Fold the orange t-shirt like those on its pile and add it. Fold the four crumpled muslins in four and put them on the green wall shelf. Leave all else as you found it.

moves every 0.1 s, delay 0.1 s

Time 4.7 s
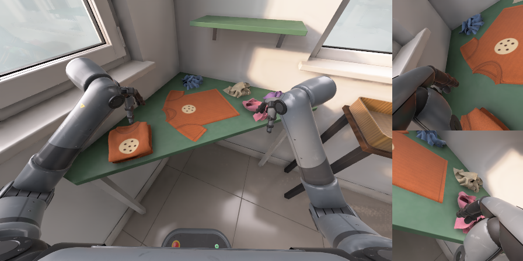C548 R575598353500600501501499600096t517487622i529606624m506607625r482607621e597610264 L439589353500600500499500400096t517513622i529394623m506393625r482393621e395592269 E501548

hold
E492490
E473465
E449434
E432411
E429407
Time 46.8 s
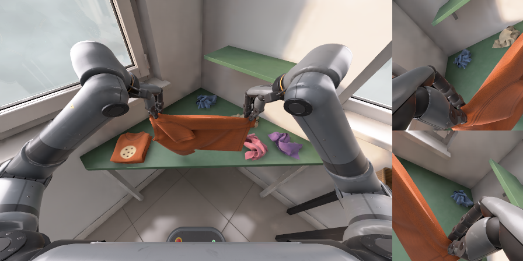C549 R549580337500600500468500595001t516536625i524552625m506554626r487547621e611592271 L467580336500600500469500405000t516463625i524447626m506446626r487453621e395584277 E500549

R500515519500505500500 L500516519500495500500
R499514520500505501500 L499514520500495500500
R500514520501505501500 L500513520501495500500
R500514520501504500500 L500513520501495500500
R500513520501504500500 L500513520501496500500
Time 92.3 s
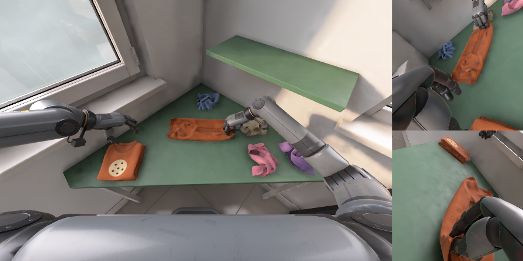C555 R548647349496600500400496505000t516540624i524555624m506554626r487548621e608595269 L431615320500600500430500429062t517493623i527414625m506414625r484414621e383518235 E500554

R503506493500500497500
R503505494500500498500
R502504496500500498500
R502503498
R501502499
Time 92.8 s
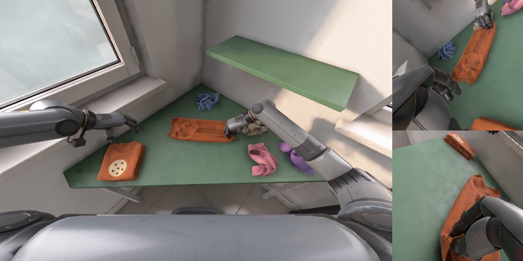C555 R550650346500600500400500505000t516540624i524555624m506554626r487548621e609595267 L431615320500600500430500429062t517493623i527414625m506414625r484414621e383518235 E500554

hold
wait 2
Rt504526488i499489495m500490495r500502500
R501499500t502508496i500500499m500502498r499507500
R502499500t501487500i501513501m500517501r498518501
Rt501479500i501516501m500521500r498520500
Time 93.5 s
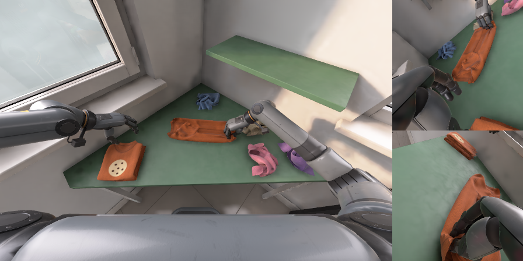C555 R550650346500600500400500505002t516540623i525559624m506559625r487555621e609595267 L431615320500600500430500429062t517493623i527414625m506414625r484414621e383518235 E500554

R502500500t501477500i502517500m500516498r499514500
Rt500488500i501509500m500506498r499508499
R502499500i500503500r499506500
hold
R501499500t500501500r500502500
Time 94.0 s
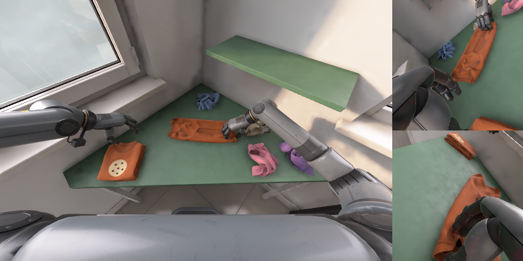C555 R551649346500600500400500505038t517519624i526574625m506574624r485573621e610595267 L431615320500600500430500429062t517493623i527414625m506414625r484414621e383518235 E500554

R501500500
R502500500
hold
R501499500
hold
hold
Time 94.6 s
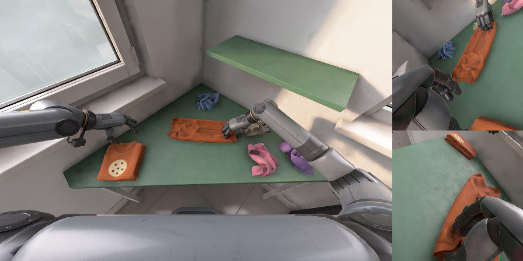C555 R552649346500600500400500505037t517520623i526573625m506574624r485573621e610595267 L431615320500600500430500429062t517493623i527414625m506414625r484414621e383518235 E500554

hold
R501497499500499501500t500496500i500503500m500503500r500504500
R502492500501499502500
R502488500501500504500t500497500
R502485501500500504500
R502486503500500504500
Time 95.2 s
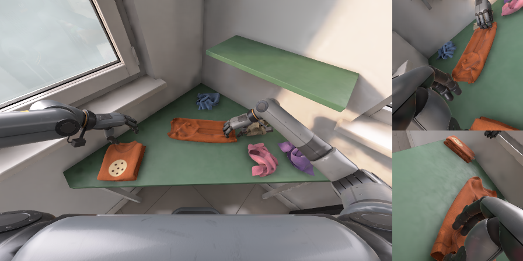C555 R552645346496600501400496504043t517517623i526576625m506577624r485577621e611594266 L431615320500600500430500429062t517493623i527414625m506414625r484414621e383518235 E500554

R500488505500500504500
R498491509500500503500
R497494514500500502500
R496496517500500502500
R495497517
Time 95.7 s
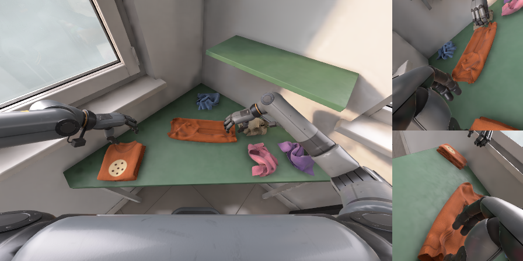C554 R551640351491600501401491504043t517517623i526576625m506577624r485577621e609593270 L431615320500600500430500429062t517493623i527414625m506414625r484414621e383518235 E500554

R496498514
R497499510
R498500505
hold
hold
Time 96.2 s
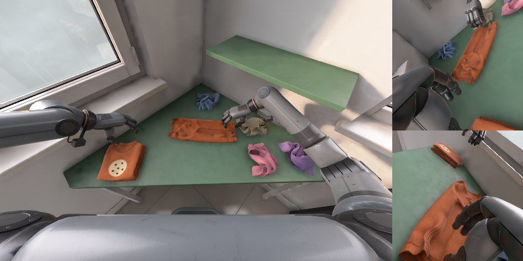C555 R549639357490599500401490504043t517517623i526576625m506577624r485577621e606593274 L431615320500600500430500429062t517493623i527414625m506414625r484414621e383518235 E500554

R500502502500500499500
R500504505500501498500
R499506508500501496500
R498509508500501495500
R498511507500501495500
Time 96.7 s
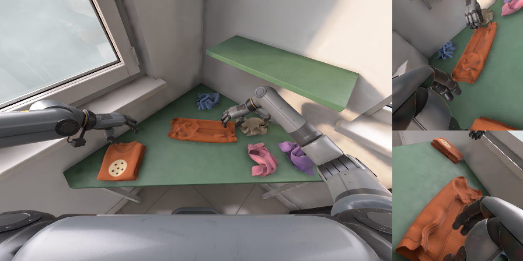C555 R549642360495600500400495505043t517517623i526576625m506577624r485577621e604593277 L431615320500600500430500429062t517493623i527414625m506414625r484414621e383518235 E500554

R500514504500501496500
R500513502
R500512501500500499500
R499510500500500499500
R500507500
